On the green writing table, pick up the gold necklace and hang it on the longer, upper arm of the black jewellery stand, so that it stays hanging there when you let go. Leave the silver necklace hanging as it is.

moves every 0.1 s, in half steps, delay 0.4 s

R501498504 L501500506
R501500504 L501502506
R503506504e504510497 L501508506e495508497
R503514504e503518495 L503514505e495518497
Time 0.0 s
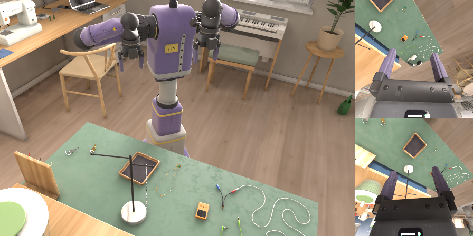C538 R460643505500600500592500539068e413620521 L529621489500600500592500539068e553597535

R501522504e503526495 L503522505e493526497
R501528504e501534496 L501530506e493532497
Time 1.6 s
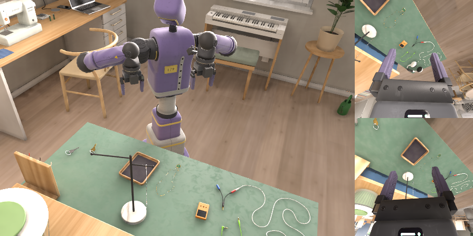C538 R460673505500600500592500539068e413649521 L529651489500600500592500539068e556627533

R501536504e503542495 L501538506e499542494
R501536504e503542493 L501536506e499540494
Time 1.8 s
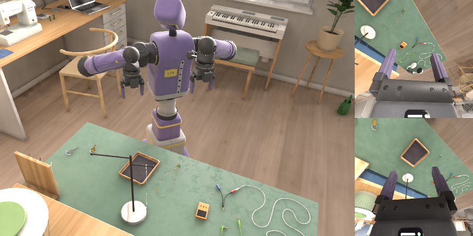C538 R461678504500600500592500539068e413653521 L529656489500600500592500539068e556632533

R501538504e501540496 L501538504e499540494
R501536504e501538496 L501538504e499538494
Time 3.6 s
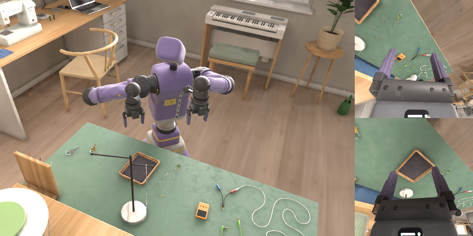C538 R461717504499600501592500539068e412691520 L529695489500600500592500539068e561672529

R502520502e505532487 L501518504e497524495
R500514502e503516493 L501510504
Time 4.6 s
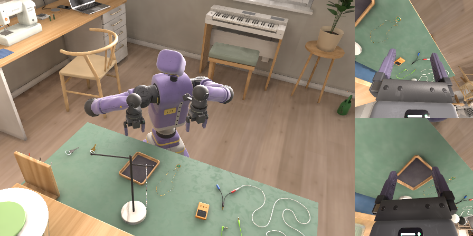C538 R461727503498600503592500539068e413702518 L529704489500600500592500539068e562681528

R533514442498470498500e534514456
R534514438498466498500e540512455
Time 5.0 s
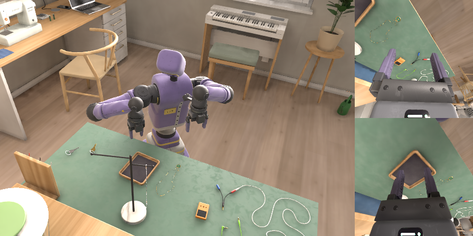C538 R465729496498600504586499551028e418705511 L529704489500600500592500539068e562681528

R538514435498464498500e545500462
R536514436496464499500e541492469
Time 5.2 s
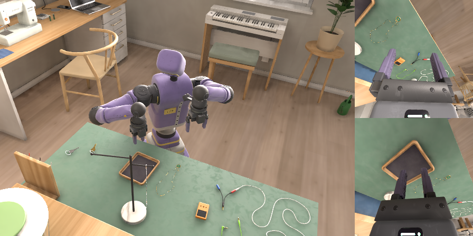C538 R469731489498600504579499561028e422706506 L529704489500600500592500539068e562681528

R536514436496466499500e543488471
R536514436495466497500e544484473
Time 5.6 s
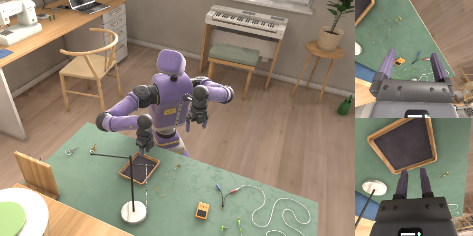C538 R476734476498600503562498578023e430707499 L529704489500600500592500539068e562681528

R536514436496466499500
R536516438496468499500
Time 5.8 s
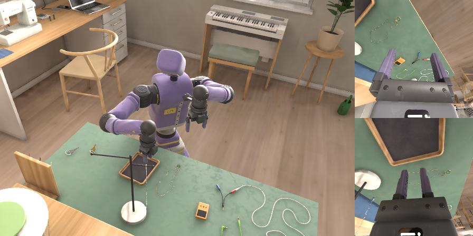C538 R480735469499600503551498586023e434706496 L529704489500600500592500539068e562681528

R533524442498472498500
R531532449498480498500
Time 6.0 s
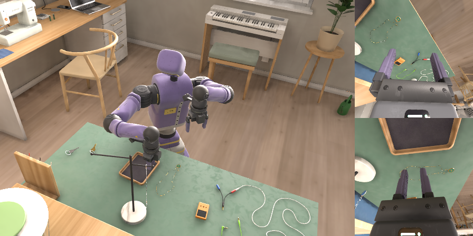C538 R485738459499600502536498593023e442704492 L529704489500600500592500539068e562681528

R524540458496488499500
R518544468
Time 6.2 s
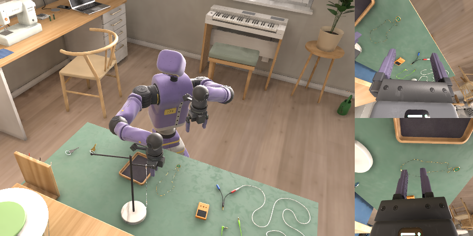C538 R488739454499600502527499596023e446704491 L529704489500600500592500539068e562681528

R512534479
R508522490
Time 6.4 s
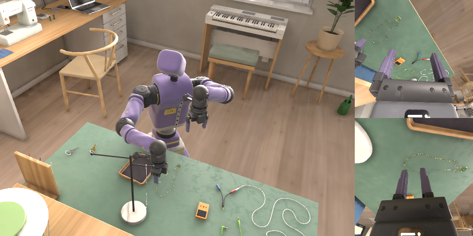C538 R492743446500600502516498599023e457705488 L529704489500600500592500539068e562681528

R504510497
hold
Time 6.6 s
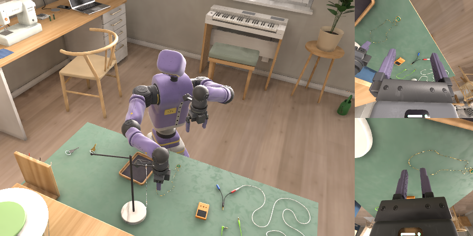C538 R494747443500600501514499599023e460705488 L530704489500600500592500539068e562681528

hold
hold
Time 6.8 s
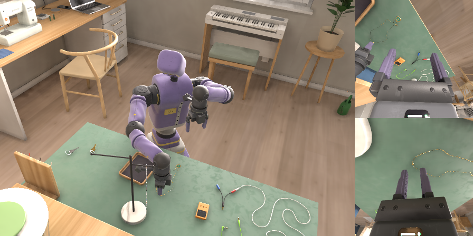C538 R496751440500600501514499599023e465707488 L529704489500600500592500539068e562681528

hold
R500514510500492500500
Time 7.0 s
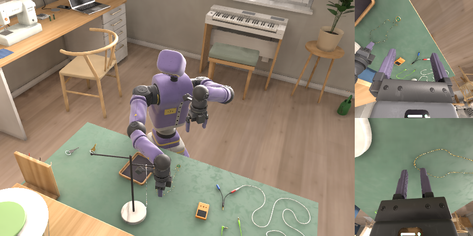C538 R496752440500600500514500599023e465707488 L529704489500600500592500539068e562681528

R500528512500486500500
R500528510500490498500
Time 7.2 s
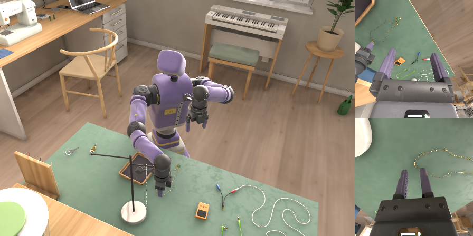C538 R496752440500600500514500599023e465707488 L529704489500600500592500539068e562681528

R499522506
R499512506
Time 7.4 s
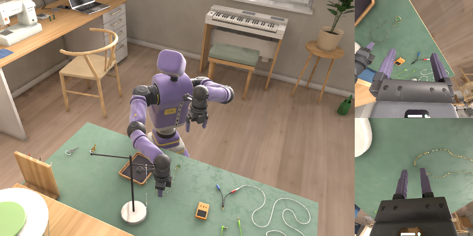C538 R496753440500600500512500599023e465708488 L529704489500600500592500539068e562681528

hold
hold
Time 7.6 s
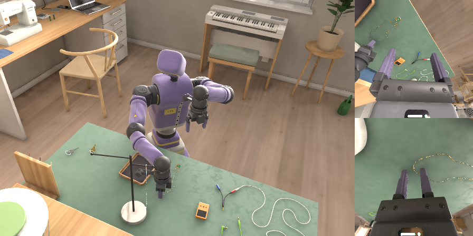C538 R496756440500600500508500600023e465709488 L529704489500600500592500539068e562681528

R501502506500500502486 L501500504
R501500506
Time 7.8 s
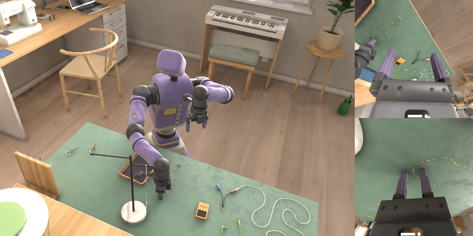C538 R496758440501600500507500600023e464710488 L529704489500600500592500539068e562681528

hold
hold
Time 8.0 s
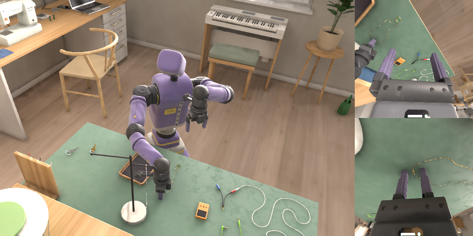C538 R496758440501600500507500600023e464710488 L529704489500600500592500539068e562681528

R499500506
hold
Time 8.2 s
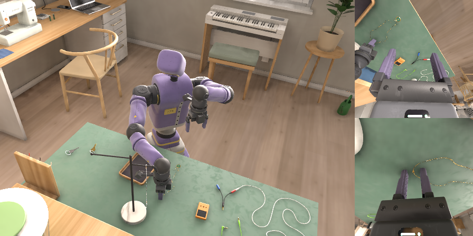C538 R496758440500600500507500600023e465710488 L529704489500600500592500539068e562681528

hold
hold
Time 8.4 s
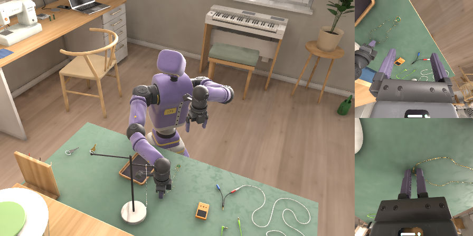C538 R496758440500600500507500600009e465710488 L529704489500600500592500539068e562681528

hold
hold
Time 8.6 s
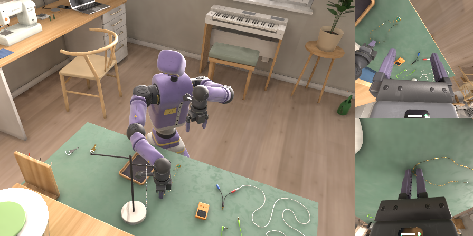C538 R496758440500600500507500600009e465710488 L529704489500600500592500539068e562681528

hold
R499498506
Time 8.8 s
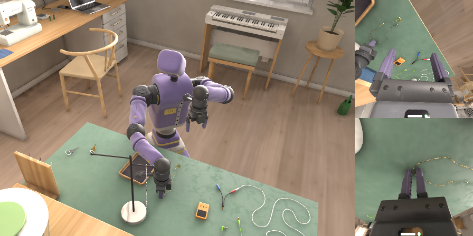C538 R496758440500600500507500600009e465710488 L529704489500600500592500539068e562681528

hold
hold
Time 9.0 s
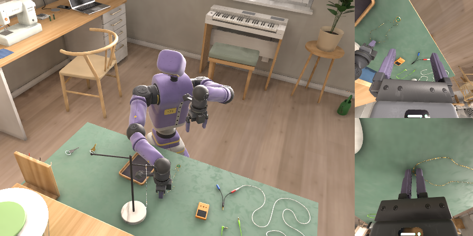C538 R496758440500600500507500600009e465710488 L529704489500600500592500539068e562681528

hold
R499498506500500500497
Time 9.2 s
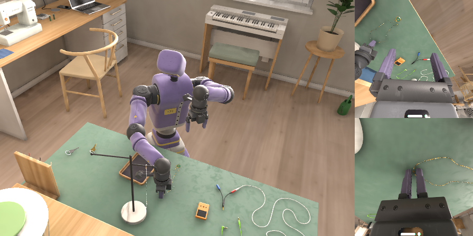C538 R496758440500600500507500600009e465710488 L529704489500600500592500539068e562681528

hold
hold
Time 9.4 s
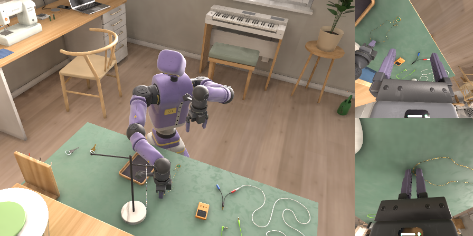C538 R496758440500600500507500600009e465710488 L529704489500600500592500539068e562681528

R499498506500500500497
hold
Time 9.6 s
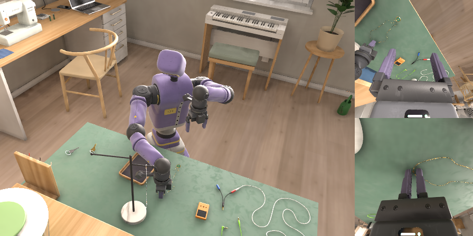C538 R496758440500600500507500600005e465710488 L529704489500600500592500539068e562681528

hold
hold
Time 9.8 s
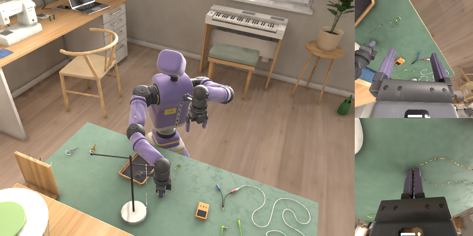C538 R496758440500600500507500600002e465710488 L529704489500600500592500539068e562681528

hold
hold
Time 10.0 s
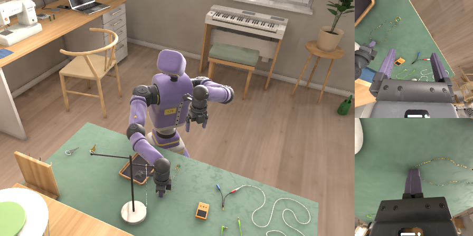C538 R496758440500600501507500600000e465710488 L529704489500600500592500539068e562681528

hold
hold
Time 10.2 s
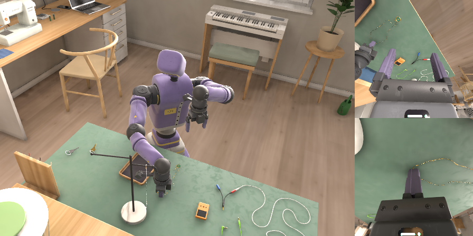C538 R496758440500600500507500600000e465710488 L529704489500600500592500539068e562681528

hold
R502490508
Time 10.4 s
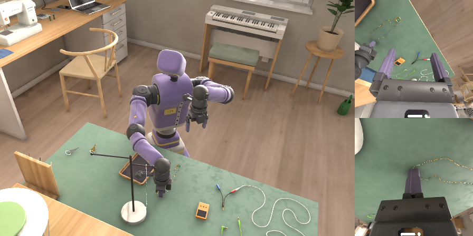C538 R496758440500600500507500600000e465710488 L529704489500600500592500539068e562681528

R502480512
R505466524498506498500
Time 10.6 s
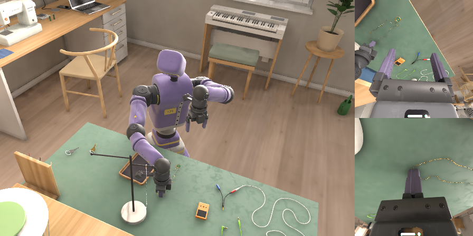C538 R496758440500600501507499600000e465710488 L529704489500600500592500539068e562681528

R507454537495512497500
R511444553495516495500e460482504
